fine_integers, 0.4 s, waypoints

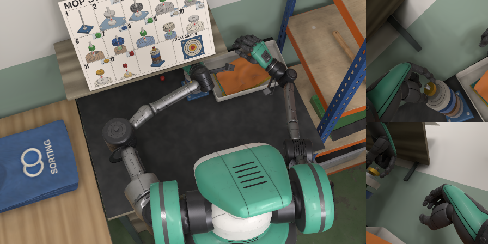R 710 -119 134, 62 71 -34, 27 21 94, 20, tips 15 29 124, 21 64 125, 4 65 125, -12 64 122, -28 67 109. L 629 58 172, 24 5 -97, -94 -23 -25, 9, tips -5 -29 124, 34 -62 126, 6 -44 74, -10 -41 65, -21 -40 59. Base. Camera -278 143 1709, 41 -1 -91, -12 -99 -4
71011,-11905,13402,8770,21345,15396,2018,1494,2920,12439,2122,6414,12528,411,6462,12515,-1219,6434,12163,-2774,6718,10918,62936,5811,17152,-23078,18231,-2345,936,-541,-2863,12438,3353,-6155,12595,634,-4443,7355,-988,-4087,6520,-2127,-3967,5881,0,0,0

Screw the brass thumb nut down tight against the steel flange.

71033,-11886,13400,8770,21345,15395,2017,1494,2914,12483,2125,6431,12532,414,6467,12512,-1218,6451,12168,-2765,6705,10916,62934,5804,17156,-23072,18240,-2348,2597,1461,-1744,12477,1448,-7240,12585,632,-4443,7365,-990,-4085,6533,-2098,-3971,5885,-10,-25,-4
